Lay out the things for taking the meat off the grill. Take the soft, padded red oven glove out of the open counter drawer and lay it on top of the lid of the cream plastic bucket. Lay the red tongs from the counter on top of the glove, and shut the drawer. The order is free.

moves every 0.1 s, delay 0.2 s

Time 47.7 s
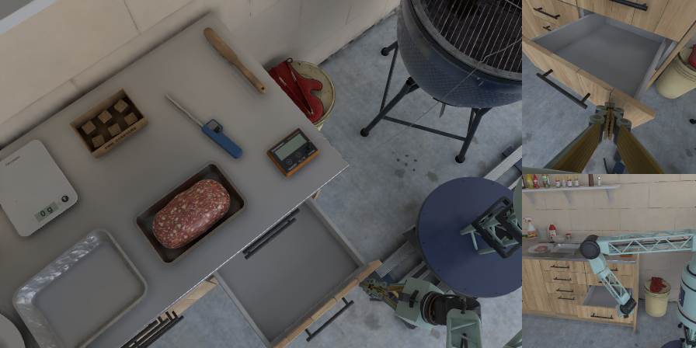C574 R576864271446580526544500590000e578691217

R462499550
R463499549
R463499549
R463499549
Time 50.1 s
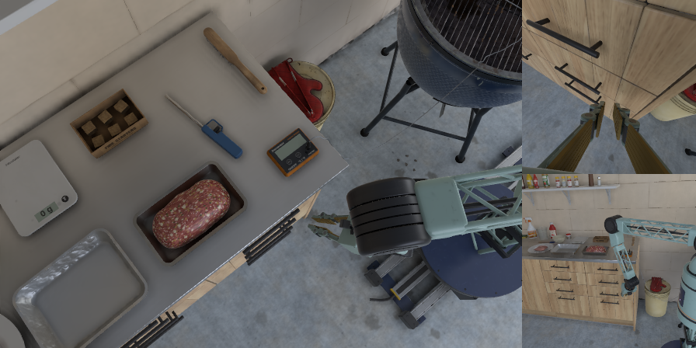C574 R545858310446580527545501590036e551679276

R511490487500500500540
R504495495500500499538
hold
hold
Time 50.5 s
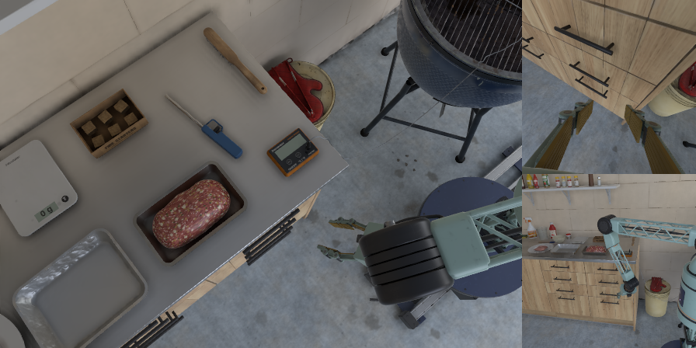C574 R552851302446580527545500589101e554675266

hold
hold
hold
hold
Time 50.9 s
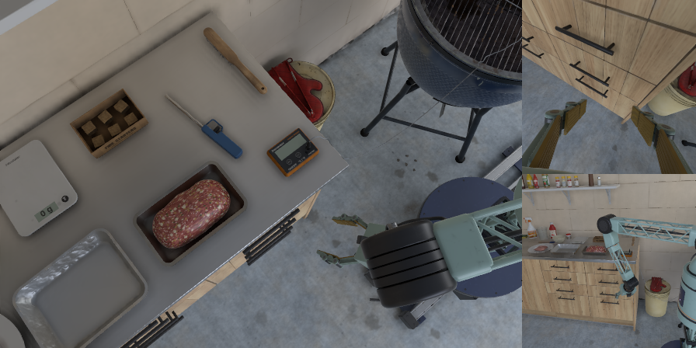C574 R552851302446580527545500589110e554675266

hold
hold
hold
hold
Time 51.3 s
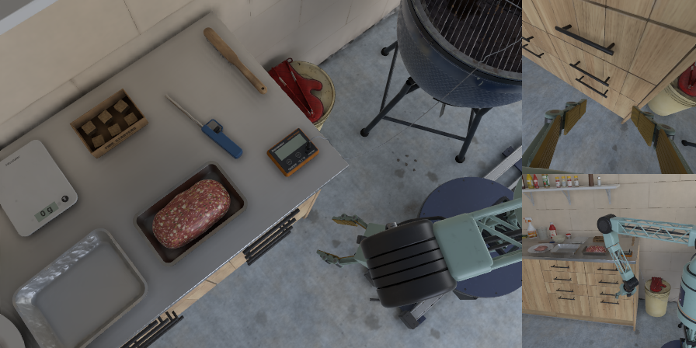C574 R552851302446580527545500589110e554675266

hold
hold
hold
hold
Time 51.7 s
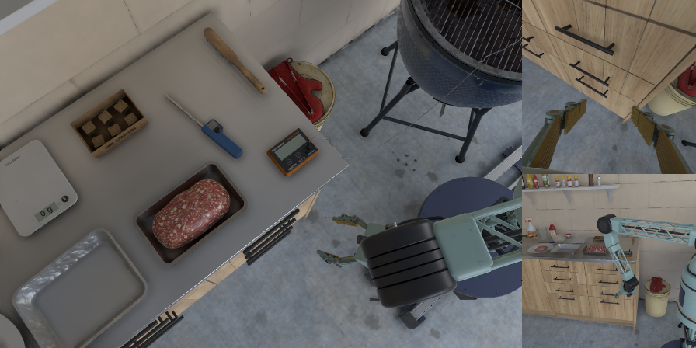C574 R552851302446580527545500589110e554675266

done
